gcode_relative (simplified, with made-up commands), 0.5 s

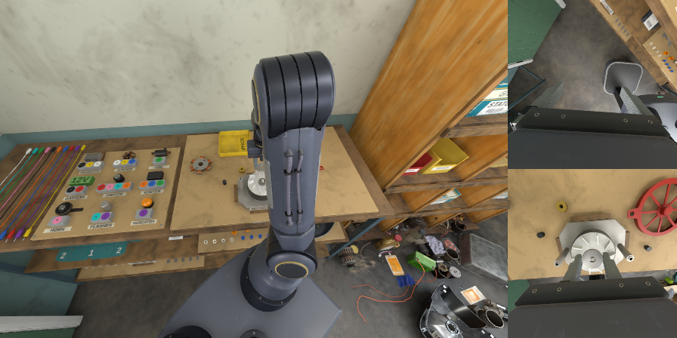R 340 -385 174, 0 0 -100, -60 -80 0, 39. L 324 441 327, 0 0 -100, 0 -100 0, 110. Base. Head -43 52. Camera 25 -50 739, 45 -42 -79, -68 -73 0

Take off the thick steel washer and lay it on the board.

T1 G91 G1 X74.1 Y-55.4 Z-66.4 A0.0 B0.0 C0.0 S29.2
T2 G91 G1 X1.2 Y-0.3 Z-0.2
